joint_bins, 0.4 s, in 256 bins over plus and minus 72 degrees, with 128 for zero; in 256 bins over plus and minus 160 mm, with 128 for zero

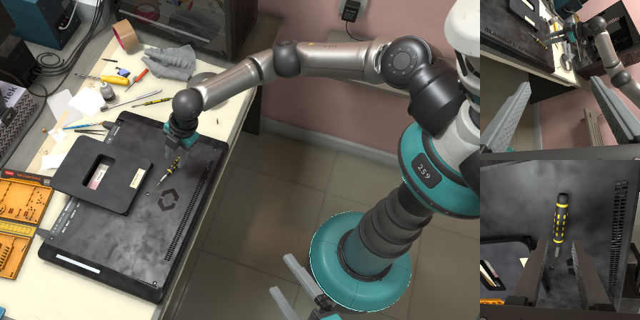R joints 41 51 -36 76 56 -79 -20, 495 -382 105, 27 -3 -96, -48 86 -16, 32. L joints 31 36 -16 101 -75 78 11, 417 50 300, 7 -94 -33, -43 -33 84, 80. Torso joints 278. Camera 560 174 1102, -20 -42 -88, -90 43 -1

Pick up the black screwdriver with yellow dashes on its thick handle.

128 121 126 113 124 137 122 102 128 128 128 128 128 128 128 255 128
